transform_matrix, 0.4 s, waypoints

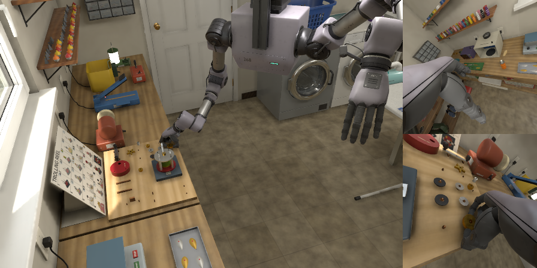R 228 -457 16, 0 -2 -100, 10 -99 2, 18, tips 15 21 108, 22 65 110, 5 44 74, -11 40 66, -27 38 60. L 592 425 635, 0 0 -100, -100 0 0, 96, tips 15 12 123, 26 -105 124, 5 -106 125, -16 -106 122, -40 -102 103. Base. Camera 1357 447 1127, -69 -42 -59, -48 88 -7
right matrix: 0.995 0.098 0.004 0.228 0.099 -0.995 -0.018 -0.457 0.002 0.018 -1.000 0.016; gripper: 0.018; thumb: 0.015 0.021 0.108; index: 0.022 0.065 0.110; middle: 0.005 0.044 0.074; ring: -0.011 0.040 0.066; little: -0.027 0.038 0.060
left matrix: 0.000 -1.000 0.000 0.592 -1.000 0.000 0.000 0.425 0.000 0.000 -1.000 0.635; gripper: 0.096; thumb: 0.015 0.012 0.123; index: 0.026 -0.105 0.124; middle: 0.005 -0.106 0.125; ring: -0.016 -0.106 0.122; little: -0.040 -0.102 0.103
base: 0.000 0.000 0.000

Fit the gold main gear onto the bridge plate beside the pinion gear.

right matrix: 0.995 0.098 0.004 0.231 0.098 -0.995 -0.018 -0.455 0.002 0.018 -1.000 0.039; gripper: 0.001; thumb: 0.016 0.026 0.107; index: 0.023 0.058 0.108; middle: 0.005 0.044 0.069; ring: -0.011 0.040 0.061; little: -0.027 0.038 0.056
